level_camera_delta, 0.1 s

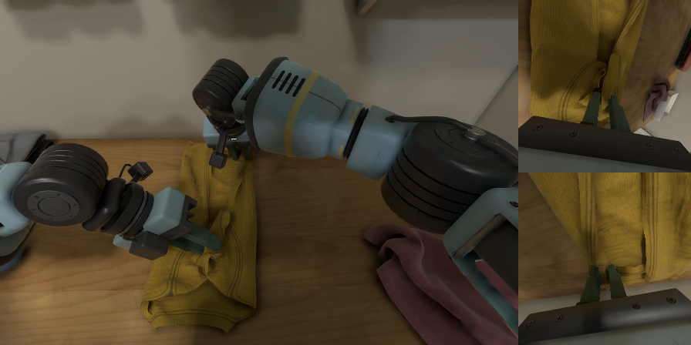R -43 374 433, 7 93 35, -100 7 1, 16. L -84 363 196, 62 79 7, 79 -62 -1, 18. Base. Head 0 45. Camera 404, 0 71 71, 100 0 0

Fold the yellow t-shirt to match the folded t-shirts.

R500489497500500500501 L493488500500500500503 E500500
